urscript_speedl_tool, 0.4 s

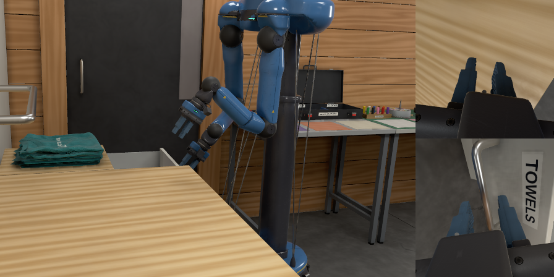R -79 659 2157, -60 78 -21, -73 -63 -25, 35. L -97 414 1815, -53 82 -18, 78 57 27, 24. Base. Camera 1384, 1 23 97, 100 -4 0

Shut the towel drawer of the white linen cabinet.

speedl(in_tool([-0.002, -0.001, 0.016, 0.00, 0.00, 0.00]), a=5) # right
rq_move(160) # right
speedl(in_tool([0.000, 0.000, 0.000, 0.00, 0.00, 0.00]), a=5) # left
rq_move(191) # left
set_base([0.000, 0.000, 0.000])
